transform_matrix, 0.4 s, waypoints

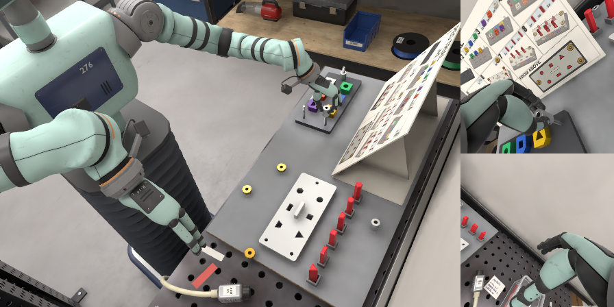R 525 -110 367, 0 0 -100, 100 0 0, 81, tips 13 -10 103, 18 89 104, 3 89 105. L 458 464 100, -1 1 -100, -93 -36 1, 12, tips 13 -28 104, 18 -50 105, 3 -53 105. Base. Camera 823 -190 866, -51 38 -78, 75 64 -18
right matrix: -0.001 1.000 0.001 0.525 1.000 0.001 -0.002 -0.110 -0.002 0.001 -1.000 0.367; gripper: 0.081; thumb: 0.013 -0.010 0.103; index: 0.018 0.089 0.104; middle: 0.003 0.089 0.105
left matrix: 0.363 -0.932 -0.014 0.458 -0.932 -0.363 0.011 0.464 -0.015 0.009 -1.000 0.100; gripper: 0.012; thumb: 0.013 -0.028 0.104; index: 0.018 -0.050 0.105; middle: 0.003 -0.053 0.105
base: 0.000 0.000 0.000

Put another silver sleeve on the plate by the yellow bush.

left matrix: 0.363 -0.932 -0.013 0.457 -0.932 -0.363 0.011 0.464 -0.015 0.009 -1.000 0.082; gripper: 0.000; thumb: 0.013 -0.039 0.100; index: 0.017 -0.044 0.103; middle: 0.004 -0.047 0.103
